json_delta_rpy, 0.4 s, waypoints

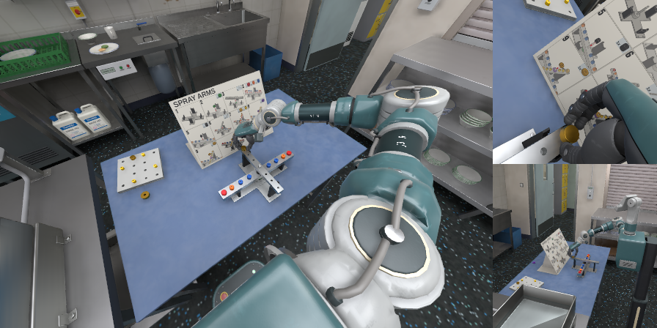R 507 -307 115, 0 0 -100, 83 56 0, 22, tips 14 28 124, 24 64 125, 6 66 125, -10 43 56, -22 42 51. Base. Head -35 54. Camera 113 -47 652, 48 -33 -82, -57 -82 0

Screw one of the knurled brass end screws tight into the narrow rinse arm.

{"arm": {"position": {"x": 0.1, "y": 1.0, "z": -0.7}, "rotation": {"roll": -0.1, "pitch": 0.2, "yaw": 3.8}, "grip": 0.30, "thumb": {"thumb_x": 0.1, "thumb_y": -3.3, "thumb_z": 0.0}, "index": {"index_x": 0.0, "index_y": 5.2, "index_z": 0.0}, "middle": {"middle_x": 0.0, "middle_y": 3.0, "middle_z": -0.1}, "ring": {"ring_x": 0.1, "ring_y": -3.1, "ring_z": 7.4}, "little": {"little_x": 0.8, "little_y": -2.4, "little_z": 6.7}}, "base": {"forward": -0.1, "left": 0.1, "turn_left": 0.0}, "head": {"pan": 0.6, "tilt": -0.1}}
